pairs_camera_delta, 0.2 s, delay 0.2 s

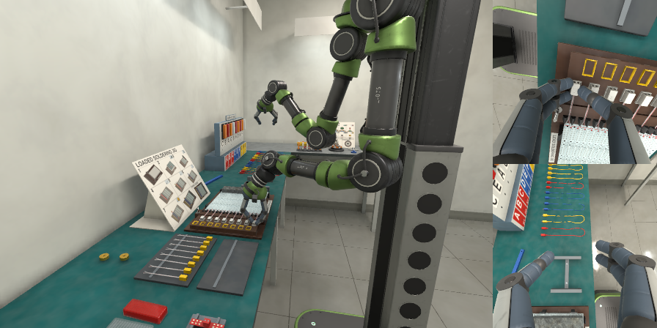R 116 -241 1459, 14 61 78, 99 -4 -15, 62, tips 0 -40 146, 12 39 146, -12 39 147. L 31 211 966, 0 97 23, -99 -3 13, 7, tips 0 13 145, 12 -11 146, -12 -12 147. Base. Camera 481, 0 -97 -24

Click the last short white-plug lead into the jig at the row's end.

R: grip=+1 thumb thumb_x=+0 thumb_y=+0 thumb_z=+0 index index_x=+0 index_y=+0 index_z=+0 middle middle_x=+0 middle_y=+0 middle_z=+0 | L: position x=+0 y=+3 z=+0 grip=-7 thumb thumb_x=+0 thumb_y=-10 thumb_z=-4 index index_x=+0 index_y=+9 index_z=-3 middle middle_x=+0 middle_y=+9 middle_z=-3 | base forward=+0 left=+0 turn_left=+0.0
